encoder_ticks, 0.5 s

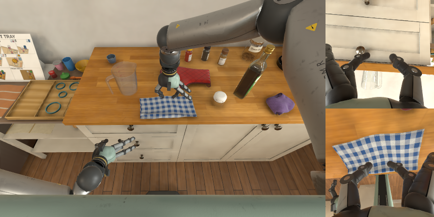R joints 107 2 -129 77 -56 24 -102, 587 -23 987, 0 0 -100, -2 -100 0, 35, tips 0 -27 145, 23 103 129, 0 25 147, -23 103 129. L joints 39 55 -124 124 79 -49 -50, 406 243 863, 80 -1 -60, 0 100 -1, 46, tips 0 33 145, 23 -103 129, 0 -31 147, -23 -102 129. Torso joints 827. Base. Head 0 55. Camera 127 3 1542, 57 0 -82, 0 -100 0
3264,2069,583,2926,1416,2324,888,35,0,-27,145,23,103,129,0,25,147,-23,103,129,2496,2674,634,3457,2945,1494,1474,46,0,33,145,23,-103,129,0,-31,147,-23,-102,129,827,0,0,2048,2049,2674

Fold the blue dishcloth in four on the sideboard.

3235,2068,603,2904,1393,2304,855,35,0,-27,145,23,103,129,0,25,146,-23,103,129,2207,2501,929,3281,3002,1708,1313,46,0,32,145,23,-102,129,0,-31,146,-23,-102,129,827,0,0,2048,2049,2673
